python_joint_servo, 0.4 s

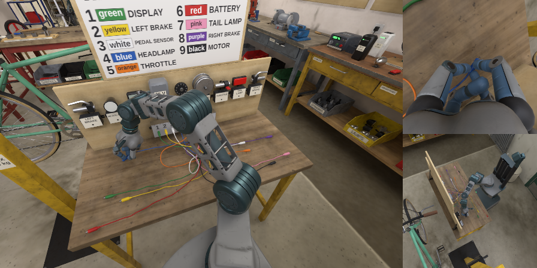R joints 34 -59 34 82 -20 50 36, 616 191 59, 9 28 -96, 99 8 12, 3, tips 0 -10 157, 23 0 158, 0 12 157, 23 0 98. Torso joints 494. Base. Head -27 43. Camera 13 125 671, 64 -34 -69, -46 -89 0
arm.servo_j([0.591, -1.024, 0.600, 1.433, -0.342, 0.873, 0.625])
arm.gripper.move(0.003)
arm.move_thumb(0.000, -0.010, 0.157)
arm.move_index(0.023, 0.000, 0.158)
arm.move_middle(0.000, 0.012, 0.157)
arm.move_ring(0.023, 0.000, 0.098)
torso.move(0.494)
base.move(0.000, 0.000, 0.000)
head.move(-0.479, 0.758)

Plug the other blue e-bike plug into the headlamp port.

arm.servo_j([0.632, -1.091, 0.463, 1.540, -0.358, 0.894, 0.703])
arm.gripper.move(0.000)
arm.move_thumb(0.000, -0.009, 0.156)
arm.move_index(0.020, 0.000, 0.157)
arm.move_middle(0.000, 0.010, 0.156)
head.move(-0.476, 0.757)
